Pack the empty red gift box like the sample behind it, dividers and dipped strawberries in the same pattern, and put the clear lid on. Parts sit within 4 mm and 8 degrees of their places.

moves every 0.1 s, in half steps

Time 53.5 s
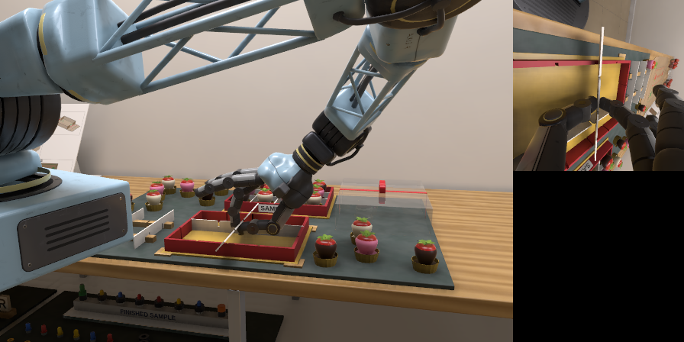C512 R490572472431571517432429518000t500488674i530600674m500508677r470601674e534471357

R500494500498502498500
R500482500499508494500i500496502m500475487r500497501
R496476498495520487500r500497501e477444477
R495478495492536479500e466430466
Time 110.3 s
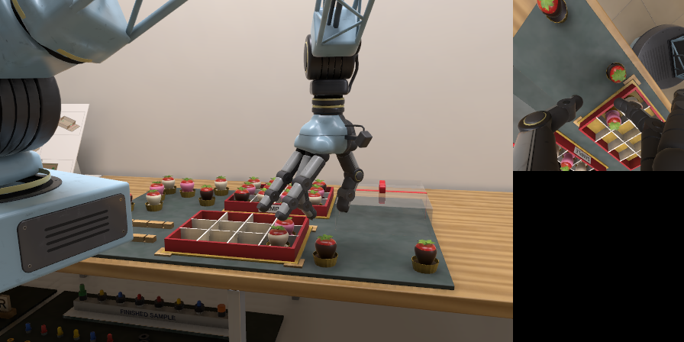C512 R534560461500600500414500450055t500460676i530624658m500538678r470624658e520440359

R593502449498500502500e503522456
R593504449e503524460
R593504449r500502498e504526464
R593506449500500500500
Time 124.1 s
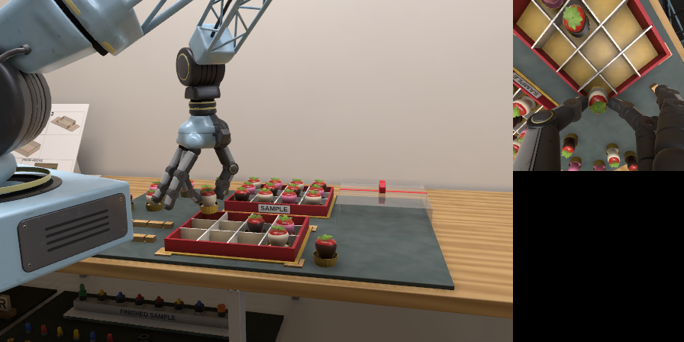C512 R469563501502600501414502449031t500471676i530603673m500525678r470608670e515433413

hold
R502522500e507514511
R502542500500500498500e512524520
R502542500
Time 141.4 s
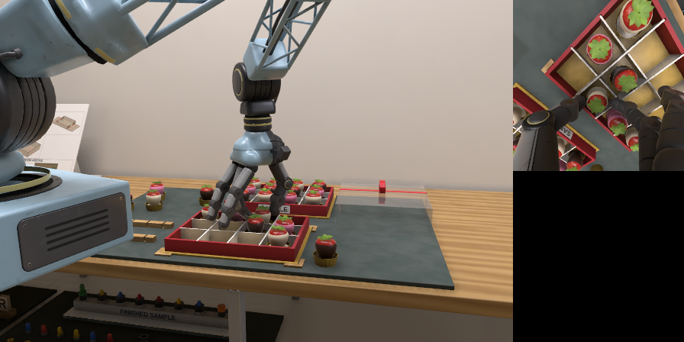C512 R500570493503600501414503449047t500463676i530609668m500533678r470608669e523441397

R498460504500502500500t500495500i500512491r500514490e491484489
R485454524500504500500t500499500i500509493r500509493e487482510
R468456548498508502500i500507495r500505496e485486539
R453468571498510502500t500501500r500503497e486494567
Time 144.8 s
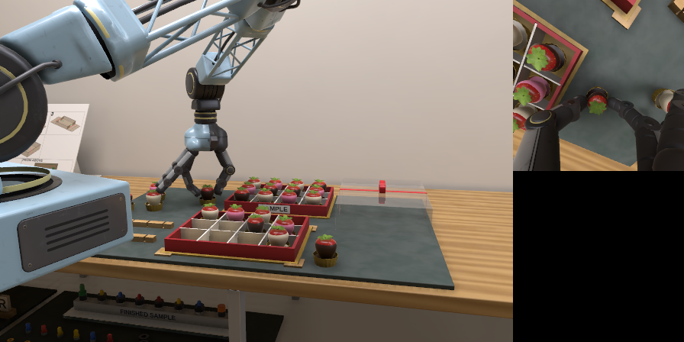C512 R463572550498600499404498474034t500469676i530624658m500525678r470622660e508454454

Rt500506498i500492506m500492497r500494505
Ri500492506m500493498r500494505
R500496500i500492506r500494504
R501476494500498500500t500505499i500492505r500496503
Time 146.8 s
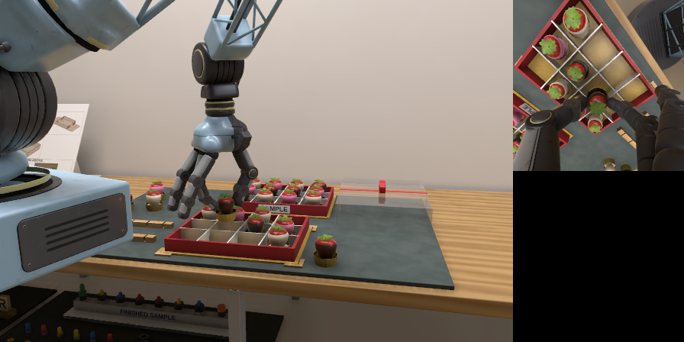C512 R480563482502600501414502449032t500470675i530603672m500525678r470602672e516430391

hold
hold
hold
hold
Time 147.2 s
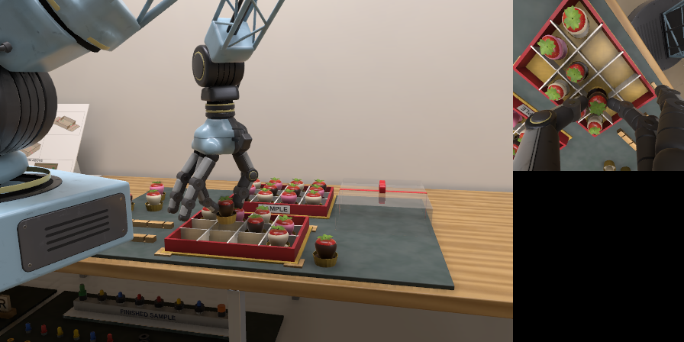C512 R481563482502600501414502449032t500470675i530603672m500525678r470602672e517431391

R500520498
R502540498
R502542498500502500500
R500528500
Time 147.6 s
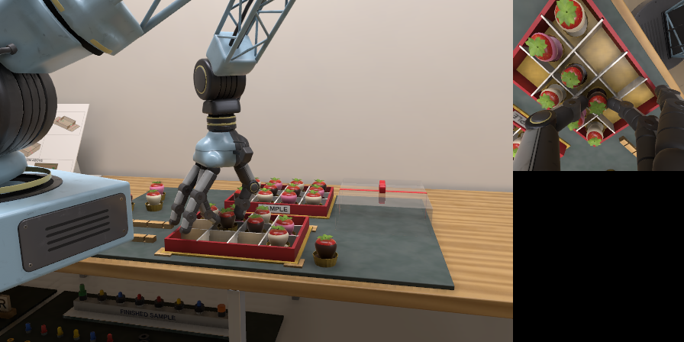C512 R481570481502600501414502450032t500470675i530603672m500525678r470602672e518433395

R498512500500500498500
R500504500
hold
hold
R500500500t500503500m500495499
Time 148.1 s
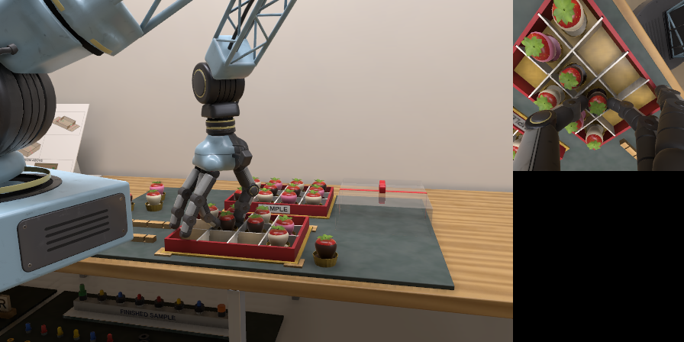C512 R481571481503600501414503449032t500470675i530603672m500525678r470602672e519434396

R500502500t500501500m500498500
Rt500499500m500501500
hold
Rt500499500
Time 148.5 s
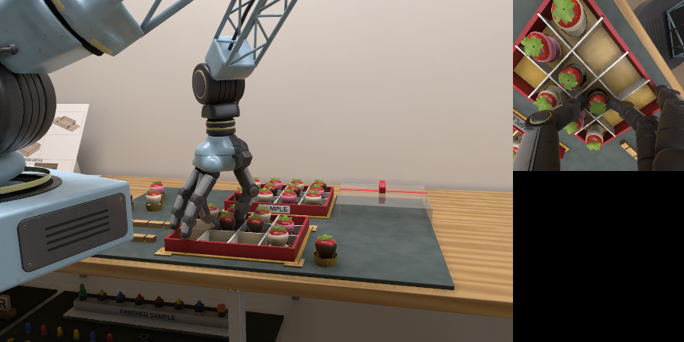C512 R481571481503600501414503449035t500469676i530603672m500526678r470602672e519434396

Rt500499500m500501500
R500496500t500497500m500503500
R500488500t500493500i500507496m500509500r500507496e501500490
R498474500t500490500i500514491m500511500r500513492
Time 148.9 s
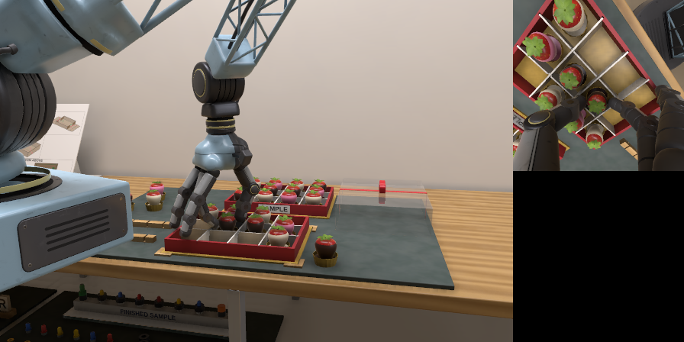C512 R481570481503600501414503449041t500466676i530604672m500530678r470604671e519434395

R496462503t500493500i500515489r500514491
R476458519t500497500i500513490r500512491
R453464539500500502500i500509493r500510493
R433476554i500506495r500507494e488498565
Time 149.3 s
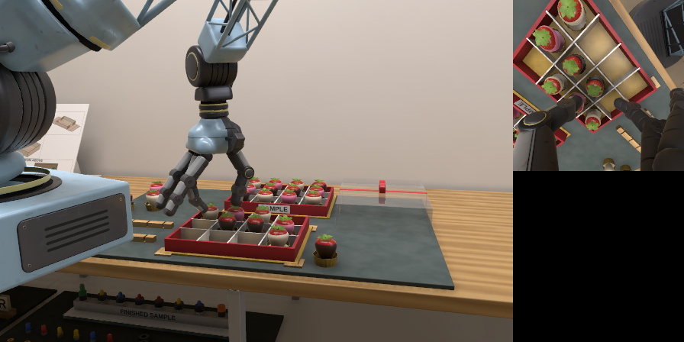C512 R476562485502600501414503449055t500460676i530622660m500538678r470620661e515429397

R422486563498500502500r500504497e488504585
R418492565r500502498e485508593
R417496567500500502500i500504496e481510592
R418500565i500505496e479514592
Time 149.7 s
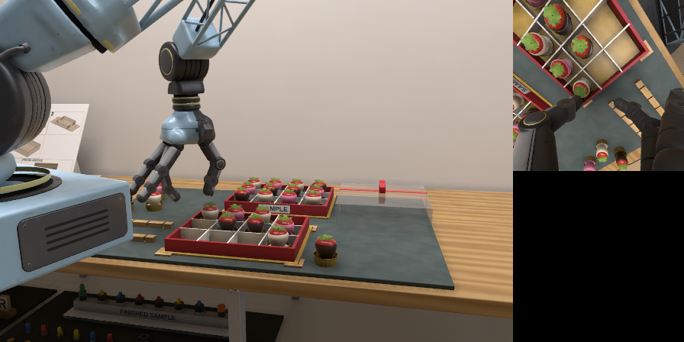C512 R459560499501600500414501449056t500460676i530621661m500538678r470624657e512431416

R418502565500500502500
R418502565500500502500i500503497
R420502565500500502500e469520587
R420502565e468526585
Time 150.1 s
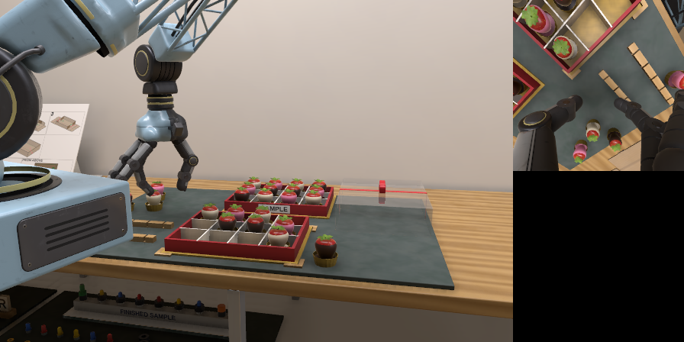C512 R441560513500600499414500450056t500460676i530625657m500538678r470624657e506434437

R417502567500500504500
R416504564
R420506565e456524581
R422508563e456528577
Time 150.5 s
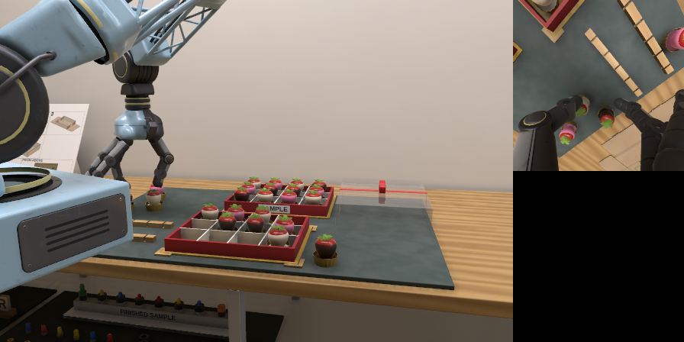C512 R424561528499600498414498450056t500460676i530625656m500538678r470624657e497440455

R427510558500498502500
R444516544
R464518528502500502500
R484510512
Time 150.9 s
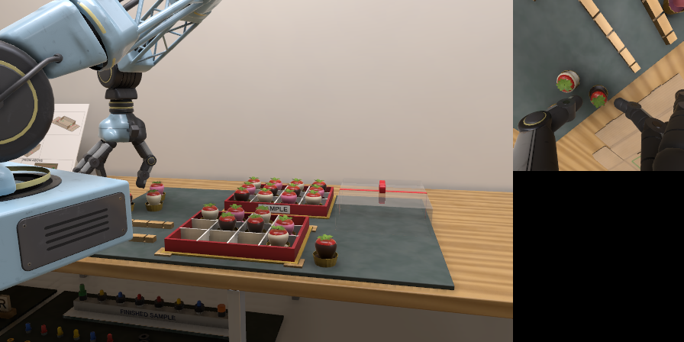C512 R411565538498600498414497449056t500460676i530625656m500538678r470624657e489445468

R496502503
hold
hold
hold
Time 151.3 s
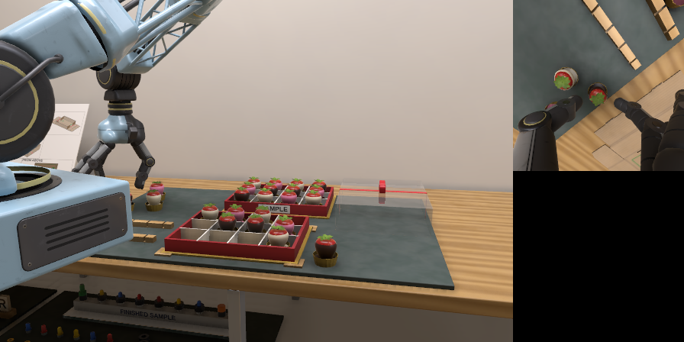C512 R411565538497600499414497449056t500460676i530625656m500538678r470624657e489445468

R500514500t500502500m500498500
R500530500t500505500m500494500
R500536500t500505500e503522512
R498528500t500505500m500494500
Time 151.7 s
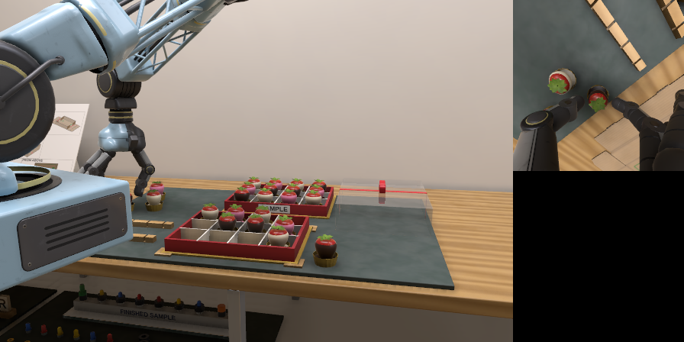C512 R411571538497600498414497449047t500464676i530625656m500533678r470624657e489448470

R500516500t500505500m500494500
Rt500505500m500494500
Rt500505500m500494500
Rt500505500m500494500
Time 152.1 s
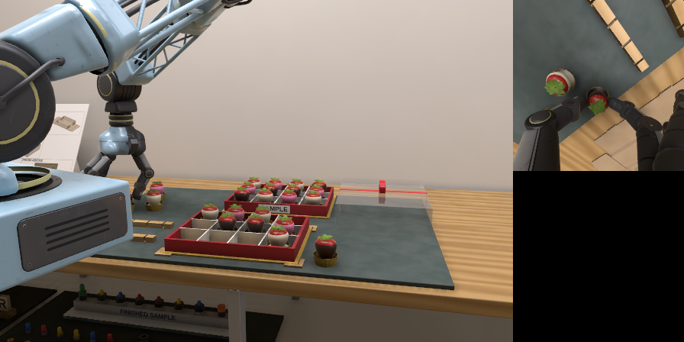C512 R411572538497600499414497449035t500469676i530625656m500527679r470624657e489449471

Rt500505500m500494500
Rt500502499i500499501m500496498r500500501
Rt500504498i500493506m500493497r500495504
Rr500493506
R500496498t500506499i500492506m500493498r500492506
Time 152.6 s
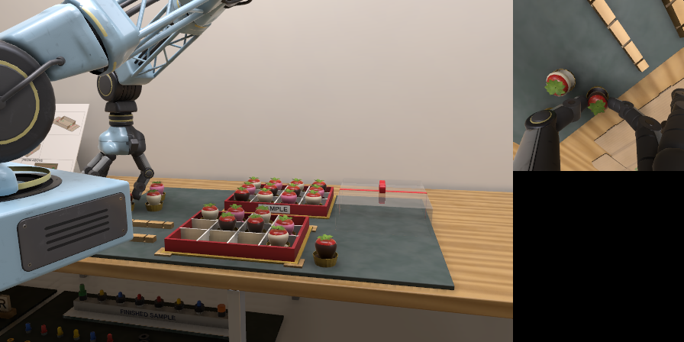C512 R411572538497600499414497449032t500470676i530620661m500525678r470621660e489449471

R505474495i500492506r500492506
R512452485t500505499i500492506r500492506
R529444461i500492505m500493498r500492505e525458447
R546450437500500498500i500492505r500492505e537454428
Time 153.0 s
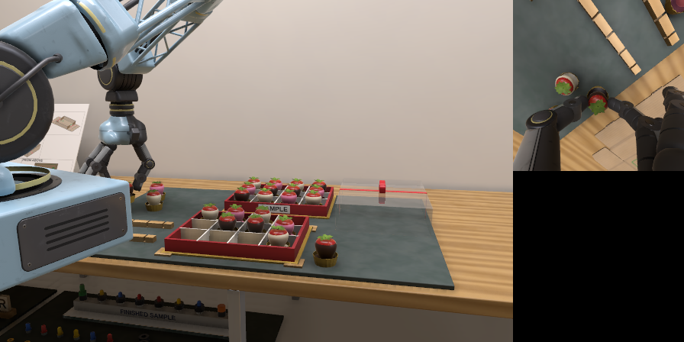C512 R414564534498600499414497449031t500471676i530611668m500525678r470611667e491443464

R562462423i500493504r500493505e543452415
R565474415500500498500e543456411
R567486413i500496502r500496502e543464411
R567494413e539468410
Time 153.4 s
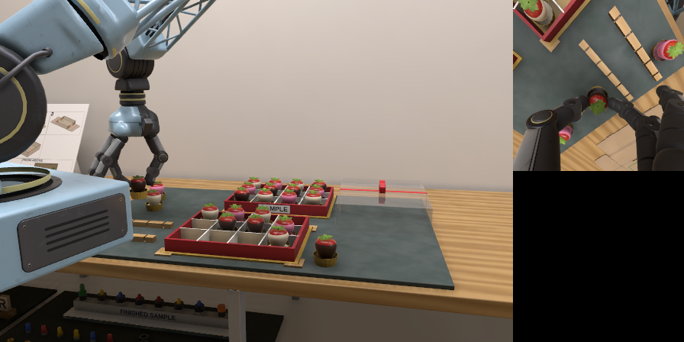C512 R427558517499600500414499449031t500471676i530604671m500525678r470604672e500434445

R567498413500500498500e535470408
R567500411e532474405
R567498411e528476401
R567500413e526478400
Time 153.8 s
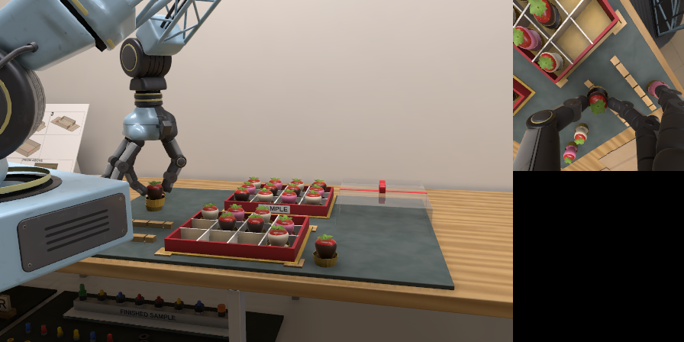C512 R441558498500600501414500449031t500471676i530603672m500525678r470603672e506428424

R567500413498500498500e520480398
R567504413e516484397
R565508415500500498500e514488399
R560510423e509490408
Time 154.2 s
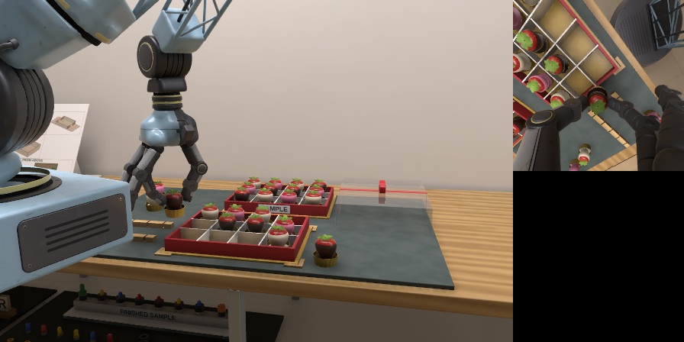C512 R455559479501600501414501449031t500471676i530603672m500525678r470603672e510424401

R543518445e507498440
R524524467e507506475
R510518487e504506497
Re500502504
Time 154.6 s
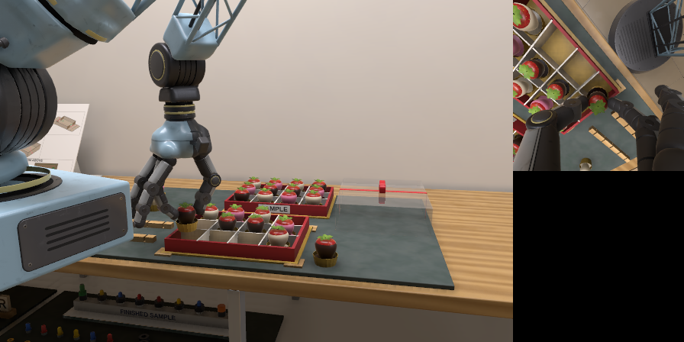C512 R462563471501600501414501449031t500471676i530603672m500525678r470603672e512424392

hold
hold
hold
hold
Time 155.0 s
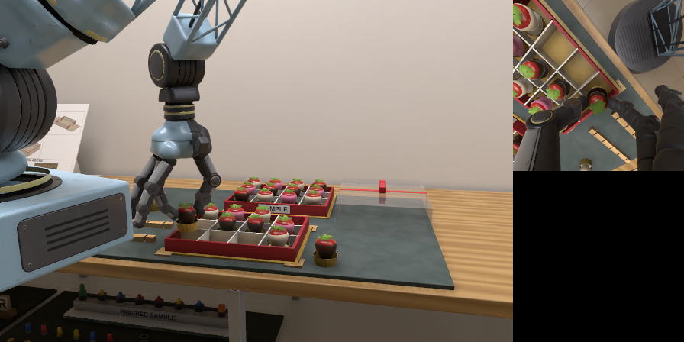C512 R462563471501600501414502449031t500471676i530603672m500525678r470603672e512424393

R502520500500500498500
R504540500
R502540500
R500528500e514520518
